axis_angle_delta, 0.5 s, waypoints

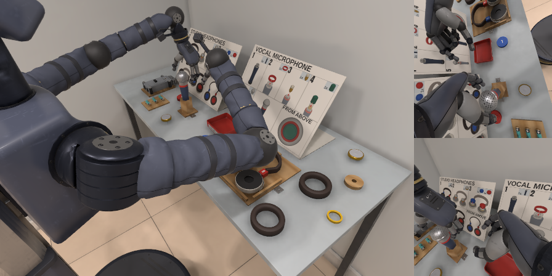R 660 4 208, 8 66 -74, 99 -12 0, 29, tips 15 16 124, 15 78 126, 6 44 74, -10 40 66, -22 39 60. L 669 145 193, 2 47 -88, -11 88 47, 73, tips 17 -2 125, 24 -90 125, 5 -90 126, -10 -42 59, -21 -39 53. Base. Camera -62 -545 637, 60 50 -62, 58 -81 -9

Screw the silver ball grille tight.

right position: 0.0 -0.1 0.0; gripper: 2.9; thumb: 0.0 -0.1 0.0; middle: -0.1 0.0 0.0; ring: 0.0 0.0 0.0; little: 0.0 0.0 0.0
left position: -6.3 1.0 6.6; rotation: -0.90 -0.38 -0.22 0.3; gripper: 7.8; thumb: -0.2 0.2 0.0; index: 0.0 -0.3 0.0; middle: 0.0 -0.4 0.0; ring: 0.0 0.1 0.5; little: 0.0 0.0 0.4
